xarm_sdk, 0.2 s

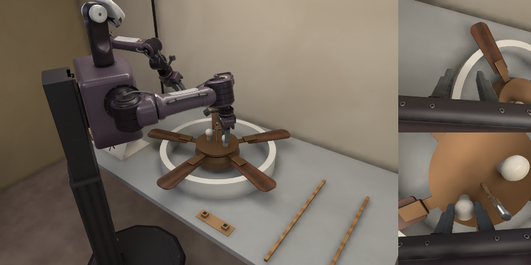R 525 -9 151, 0 0 -100, 17 99 0, 34. L 436 319 285, 53 13 -84, 48 -86 17, 41. Base. Camera -54 -1084 944, 33 78 -53, 91 -41 -4
right.set_servo_cartesian([524.6, -9.3, 150.6, 179.9, -0.2, 170.1])
right.set_gripper_position(260)
left.set_servo_cartesian([436.3, 318.6, 284.9, 168.6, -31.2, 34.8])
left.set_gripper_position(314)
base.move(0.0, 0.0, 0.0)

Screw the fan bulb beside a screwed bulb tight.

right.set_servo_cartesian([523.9, -8.8, 150.1, 180.0, -0.3, 170.6])
right.set_gripper_position(376)
left.set_servo_cartesian([436.1, 318.5, 284.7, 168.7, -31.3, 34.8])
base.move(0.0, -0.1, 0.0)
